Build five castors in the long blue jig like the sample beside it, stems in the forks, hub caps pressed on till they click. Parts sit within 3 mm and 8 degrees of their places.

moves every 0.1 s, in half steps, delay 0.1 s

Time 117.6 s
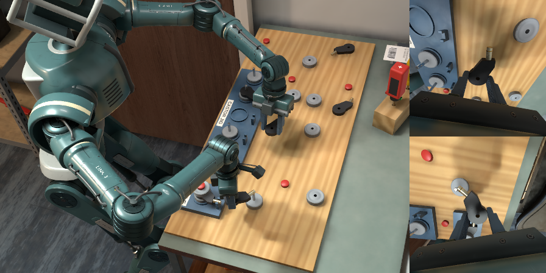C549 R482819476500600500494500400040e436748419 L514817535489598482583499445040e472758602

R506490628502562499500e571506580 L489492628501600504500
R507494630502562499500e569506591 L490496630501600502500
R505498631502562499500 L491500632501600502500
R506498628502558499500 L492498634501598502500
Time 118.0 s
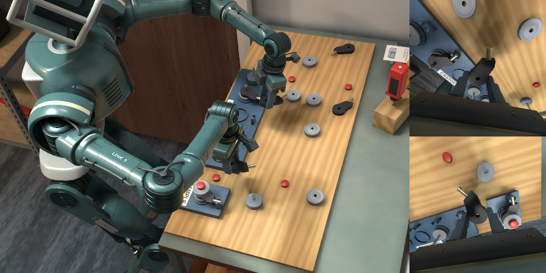C549 R483816503500600499452500412040e452748436 L512815562480598494526500403040e469756617

R505500624502552499500 L492500636501592502500
R504500612502542499500 L492500625500578500500e468486568
R504500595500532500500 L493500605500560500500e467484560
R502500568500522500500 L497500576500540500500
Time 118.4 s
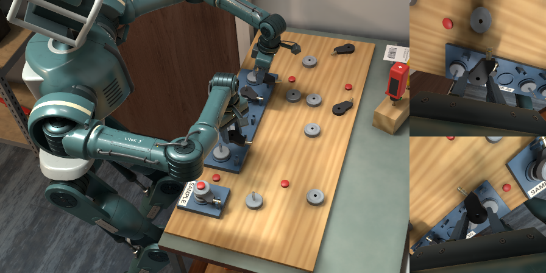C549 R484816529500600500423500436040e461751458 L510815590481598507463500407040e463753632

R503498546502512499500 L498500550501522502500
R502500523 L499500524
hold
L500500500
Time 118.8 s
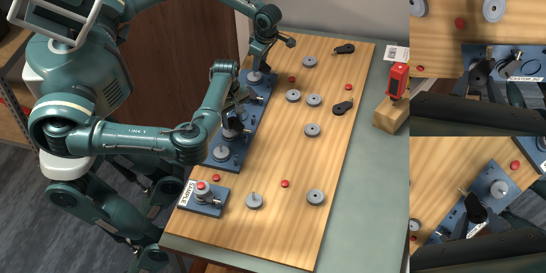C549 R484816540500600500417500444040e463751468 L509815601482598511445500416040e459752639

hold
R499500503 L498500501
R492502512 L490502506
R486506520 L481506512
